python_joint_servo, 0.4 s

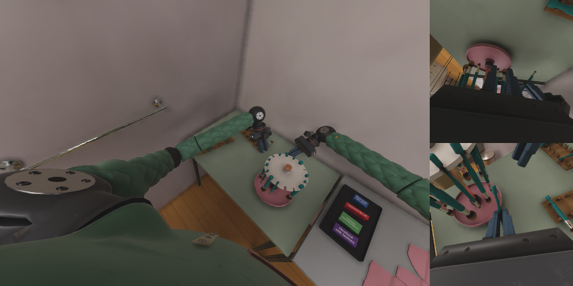R joints 56 43 -75 83 -60 83 79, 730 -183 887, -51 62 -60, 77 64 1, 8. L joints 38 19 -46 95 74 -98 108, 699 -40 909, -33 -45 -83, 80 -60 1, 21. Torso joints 811. Base. Camera 138 27 1565, 59 25 -77, 38 -92 -1
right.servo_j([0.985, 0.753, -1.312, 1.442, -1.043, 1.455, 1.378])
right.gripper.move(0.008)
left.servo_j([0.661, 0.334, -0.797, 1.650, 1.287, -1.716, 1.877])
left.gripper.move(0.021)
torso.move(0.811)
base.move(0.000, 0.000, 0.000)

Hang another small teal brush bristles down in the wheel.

right.servo_j([0.753, 0.994, -1.166, 1.594, -0.680, 1.351, 1.321])
right.gripper.move(0.005)
left.servo_j([0.845, 0.301, -1.029, 1.528, 1.079, -1.775, 1.477])
